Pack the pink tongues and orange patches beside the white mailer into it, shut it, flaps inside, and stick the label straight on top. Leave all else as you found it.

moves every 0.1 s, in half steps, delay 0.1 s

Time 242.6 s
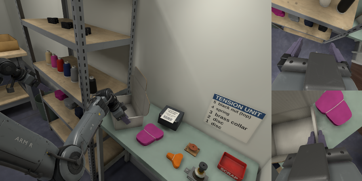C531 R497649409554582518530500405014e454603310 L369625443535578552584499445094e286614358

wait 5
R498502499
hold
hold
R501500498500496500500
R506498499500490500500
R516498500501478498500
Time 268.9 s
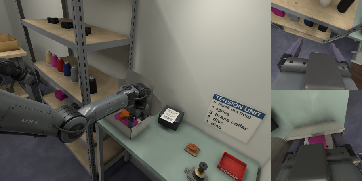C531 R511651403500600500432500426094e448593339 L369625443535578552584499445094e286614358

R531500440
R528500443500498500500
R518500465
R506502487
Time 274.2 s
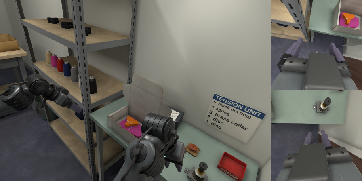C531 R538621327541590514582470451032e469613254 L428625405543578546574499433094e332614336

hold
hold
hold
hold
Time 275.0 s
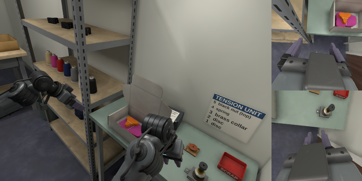C531 R541623336543587523588466465032e468613260 L438619409546577544559510420086e348617341

R516488572497456495500 L576460533514546524500
R515478574491456495500 L573462537513546526482
R512468577488458498500 L571464542510544526500
R508462579485458503500 L566468543509544528488
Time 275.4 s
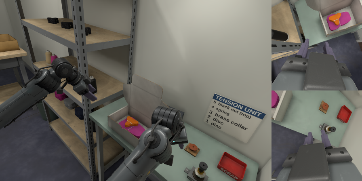C531 R545619352537587533592462498032e470609278 L455611416544582536524527407047e375613349

R504458578481460505500 L560472544507546526500
R499458577481460505500 L559476545505546525496
R497460577481460508500 L559482545503546525500
R495464579481460508500 L559486548501544527500
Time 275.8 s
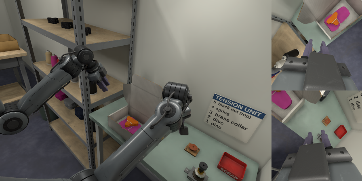C531 R546610369523593530589468532032e478595298 L469605426538589525485533407030e395602361

R494472580482460506500 L561490552499544527500
R491480578484460507500 L560494554497544526500
R490488566485466506500 L552500547495538522500
R491494555489472504500 L544504544495532519500
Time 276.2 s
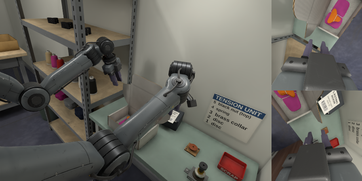C531 R544605385511597523578478558032e485582308 L481603436527595514452526416030e406588372

R492500548492474504500 L538506542495528516500
R494500529495484503500 L524504527495516509500
hold
R497504497
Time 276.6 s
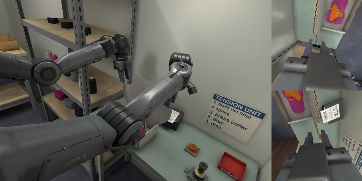C531 R543603395504598517567484573032e490567315 L489603445517598505433515427030e413568384

R497502497500500500500
R502500501
hold
hold
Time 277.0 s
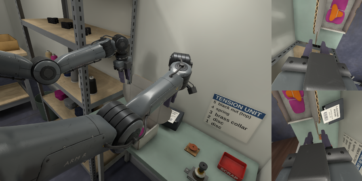C531 R543604395504598517567485573032e490567314 L489604444517598505434516427030e413568384

L499500502
hold
hold
hold
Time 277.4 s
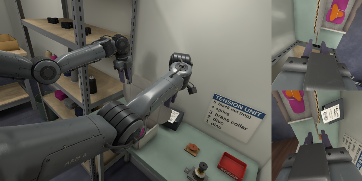C531 R543604395504598517567485573032e490567314 L489604445517598506434516427030e412568384

R499516504 L503518503
R499532507500498500500 L505534504502502501500
R499540507 L503540503
R499538507500498500491 L504538501500500500493
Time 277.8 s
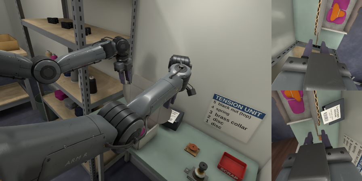C531 R543608396504598517566485573032e491567314 L489607445517598506433516427030e412568385

R496532502500500500500 L501532498
R493524496500502500478 L497524495500500500479
R488516490 L490516487
R484508485500500500482 L487508484500500500470
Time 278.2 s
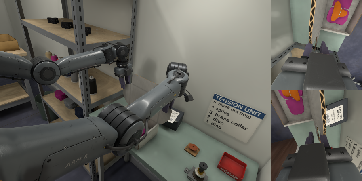C531 R542615396504598517567485573011e490570313 L489615444517598506433516427030e411571384

R490502487 L489502488
R497502495
hold
L500500500
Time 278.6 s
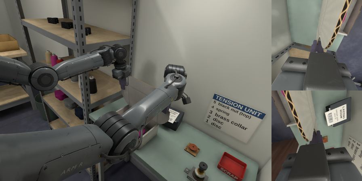C531 R540616394504598517567485573003e488573312 L487615442517598506433516427002e410574382

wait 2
L500500500
hold
R495502496503514500500 L498500496500488497500
R489504491507536501500 L492502488498466493500
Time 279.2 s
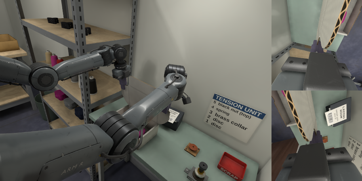C531 R540615394504598517567485572003e488573312 L487615442517598506434516426002e410574382

R483506486510550503500 L487504481498450490500
R481506485509552505500 L488506480496446489500
R480506489509554505500 L491504480496446489500
R481506492511554506500 L495504481496446489500
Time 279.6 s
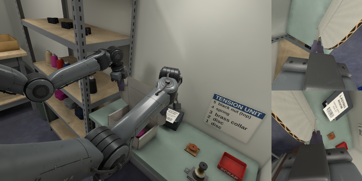C531 R536616391510597522591483537003e481585307 L485616438521597512471518406002e406586375

R479506494511554506500 L495504481494446488500
R478506495512554504500 L495506481494446488500
R478506495513554506500 L498504480494448488500
R478508498512552507500 L501504480494448488500
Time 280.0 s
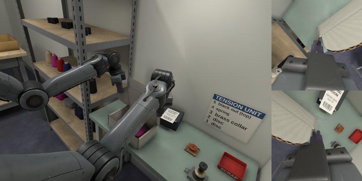C531 R532617390515596525599484501003e478591304 L484617434524596517507516402002e403591372

R480506502512552507500 L502504481494446488500
R480506502512552507500 L502504481493448487500
R480506502512550507500 L504504480493450487500
R480508502513548506500 L504506483496452486500
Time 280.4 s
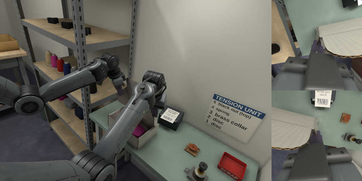C531 R527618390521594527590492457003e475596299 L484618429525594524551508414002e399595369

R483508502516544505500 L504506483497456485500
R483510502516538503500 L501506483498462483500
R484512497517530498500 L500510484503470484500
R485514493518520494500 L496512486507480482500
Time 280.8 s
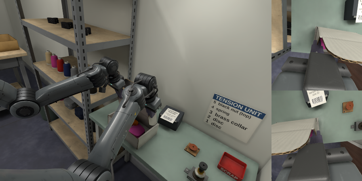C531 R524620390528591530575499434003e474598296 L485620426528591530572501431002e396597368

R486520489520512488500 L490518484514488480500e462534474
R485526483525504482500 L484524482522496479500
R485532477526500477500 L482530480526500477500
R485534480526498475500 L481532482527502476500
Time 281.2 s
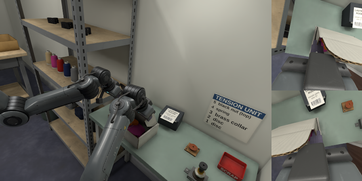C531 R520625387542579545570503429003e473607280 L482625422541579546577497436002e383607361

R488534483525498476500 L484532487526502477500
R490534484525498476500 L489532488526500477500
R492534488523498478500 L489532491525500479500
R492532488522500479500 L489530491524500481500
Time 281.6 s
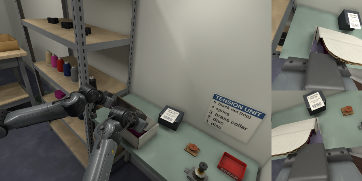C531 R517632384554560559572503431003e475610264 L479632419554560559575497434002e370614352

R493530489519500480500 L492528494522500482500
R496530492516498480500 L493526496521502484500
R498520496510498488500 L496516499513500490500
R501502498498498499500 L499500502502500501500
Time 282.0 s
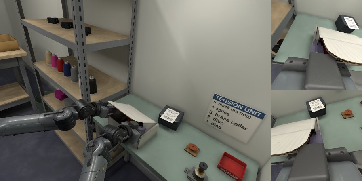C531 R516637382561544566573502432002e474611259 L478637418561545566574498433002e363615349

R507488504487500510500 L503486505490500510500
R508480506482500516500 L506476508483500515500
R509476508479500519500 L508472509480498518500
R509476508476500519500 L508472509479500519500
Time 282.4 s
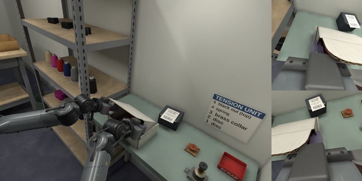C531 R516633383557555562573501432002e475611261 L478634419556555561574499433002e365615350

R509480505483500515514 L505478507486500514514
R504490501492500506500 L503488503495500506500
L498496499
hold
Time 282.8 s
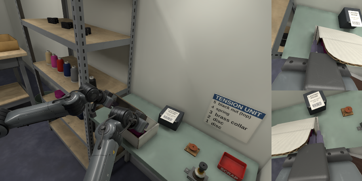C531 R518630384551566555573501432013e475610267 L479630420551566555574500432002e373613354

hold
hold
hold
hold
hold
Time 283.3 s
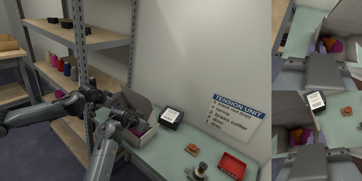C531 R518630384551565556573501432017e475610267 L479630420551565556574500433016e372613354

hold
hold
R499500502
L498502499
R499500502
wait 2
R492490491 L485476480
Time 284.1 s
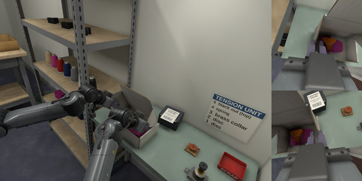C531 R518630384551565556573501432017e475610267 L479630419551565556574500433016e372613354

R485478480 L470454460503504503503
R486476476502498501500 L475452446510514510500
R492478478502496501508 L491456441516524515508
R501480477503496503500 L506462445523532519500
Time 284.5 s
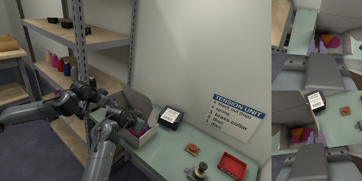C531 R515626380550565557574502433016e476610264 L475621410552565556569507428023e367612359

R508484478506494502531 L513468449528536523504
R516490477507492504500 L512474453529536524500
R525494476509492505540 L513476462532536524505
R530498478510490503529 L514478467532538524500
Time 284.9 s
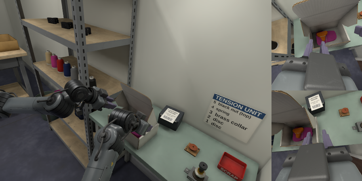C531 R518623375546564562577506437046e469613259 L477614400556562555545533417033e365607374

R535504479509490502534 L517476470532538524504
R536514481506492502500 L518474471531538522500
R537520486506494502513 L520470475529538521503
R533524494504494501500 L522470479528540523500
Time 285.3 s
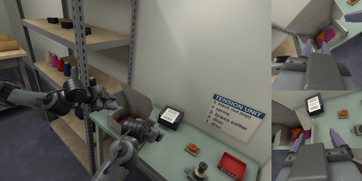C531 R525624371540561568581511442093e458616259 L481608393561559553512559420040e367600384

R530530501502496501500 L528468482526542521500
R526534509502498501500 L531468487525544520500
R521536515500498500500 L535466495525544517500
R512538523499496502500 L536466506524546515500
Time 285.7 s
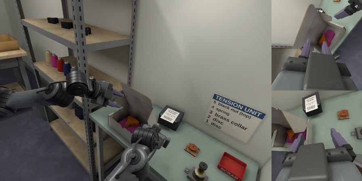C531 R531631372538560571582513445094e458615261 L487601390568559544477573436040e368605377

R503534528499496504500 L534472515523544513500
R500520518 L520486514514526509500
hold
hold
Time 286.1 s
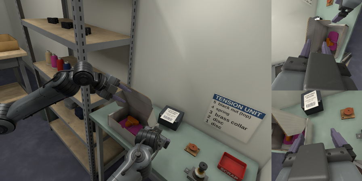C531 R533637376535561571583514446094e461615265 L493596392572560534457578454040e377610358

R497500500
L505498504
R497506503 L525490523500502500500
R496512505 L546486542500502500497
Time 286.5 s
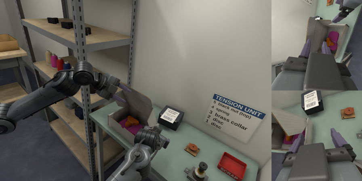C531 R532638376535561571583514446094e461615265 L495596394573560534457578454040e380610358

R498514506 L551494544
R498514506 L546506535
R496516505 L533520519
R497518500 L519530505500500500490
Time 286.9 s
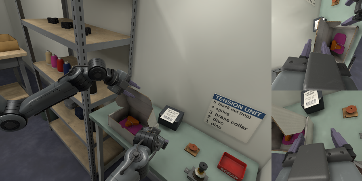C531 R532640377535561571583514446094e460615265 L504596402573560533457578454037e388606359

R498518499 L496538486
R500518500 L472542467500500500495e456522487
R497522497 L463552457
R495528493 L464554458499500502477
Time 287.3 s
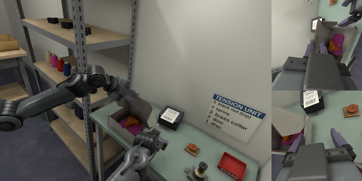C531 R532643378536560572583515446094e460614265 L501604397573559534458578454024e380609359

R493528496 L476536470
L487520484
R491526492
hold
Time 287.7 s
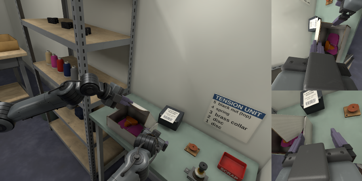C531 R532643378535559573583517447094e460614265 L498607393574558535459579455003e375610360

hold
hold
L498502499500500500500
hold
hold
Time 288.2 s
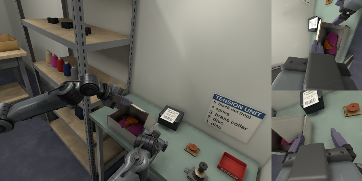C531 R532643378535559573583517447094e460615265 L498607393574558535459579455002e374611360

hold
L497502497500500500500
hold
hold
hold
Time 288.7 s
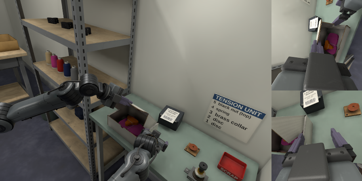C531 R532643378535559573583517447094e460615265 L498607394574557535459580455002e374611360

L498502499
hold
L497502497
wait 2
L498502499500500500510
L498502499500500500507
hold
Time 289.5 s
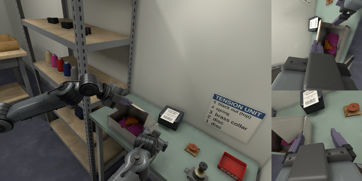C531 R532643378535559573583517447094e460615265 L498607394574557535460580455002e374611360

hold
L497506497504500498488
L498518493516502487500
L498526490529502474500
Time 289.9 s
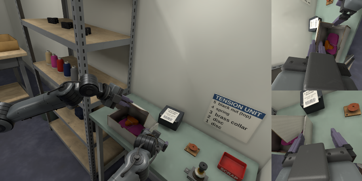C531 R532643378535559573583517447094e460615265 L498607393576554536462582457004e370610363

L495532491534502471500
L498530493535500469500
L499528494535500469500
L501526496535500469500
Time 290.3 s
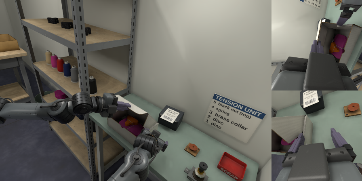C531 R532643378535559573583517446094e460615265 L497611392584528546480595478002e362610368

L501524498535500469500
L503524500535500469500
L504522501535500469500
L504520501534500468500
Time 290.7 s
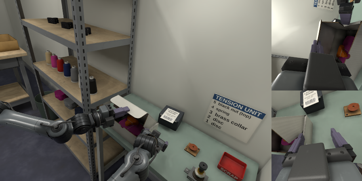C531 R532643378535559573583517446094e460615265 L496616392587488548509599509002e363611364

L506520502534500468500
L506518505532500470500
L508514506531500471500
L509514505523500478518
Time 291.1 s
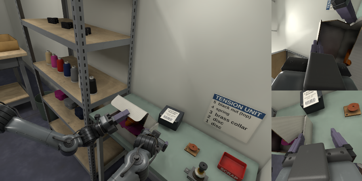C531 R532643378535559573583517446094e460615265 L497619393581458541530590532002e373611358

L509516505507498495500
L507514504495498506500
L506514502
L502506501496500502500
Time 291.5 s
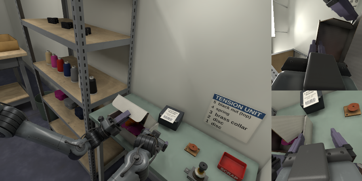C531 R532643378535559573583517446094e460615265 L499622394577449537536584540021e384609353

L500502500
hold
hold
hold
L499512504483500515511e455512517
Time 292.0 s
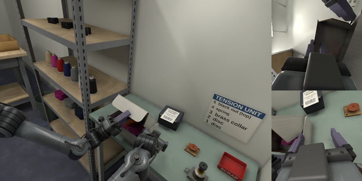C531 R532643378535559573583517446094e460615265 L499622394577449538536585539021e384609353

L499524507465498531522
L492532504458500538500
L488532498457500540529
L488528493459500541500
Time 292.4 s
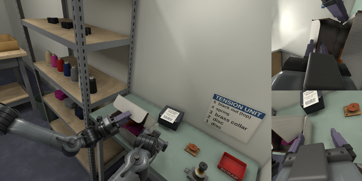C531 R532643378535559573583517447094e460615265 L499626395585477547517597517038e368612360

L488524490457500540500
L488520490457500540500
L488516490457500540500
L488516490458500538500
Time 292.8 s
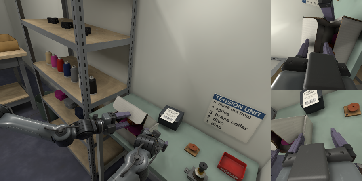C531 R532643378535559573583517447094e460615265 L497630393586513549491599490051e362612362

L488516490460500537500
L488518490461500535500
L488520490463500532500
L486526489470500527500
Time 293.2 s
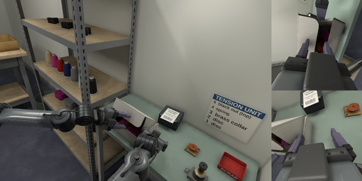C531 R532643378535559573583517447094e460615265 L495633390577552538463584460051e363612363

L488532490478500521500
L489534491486500514500
L492534494491500508500
L493532496
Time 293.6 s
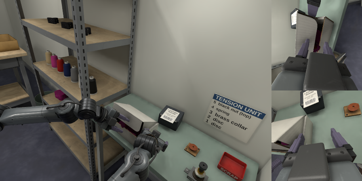C531 R532643378535559573583517447094e460615265 L493638388570565530453573450050e365612360

L494532498
L494530498
L494528498
L497520500
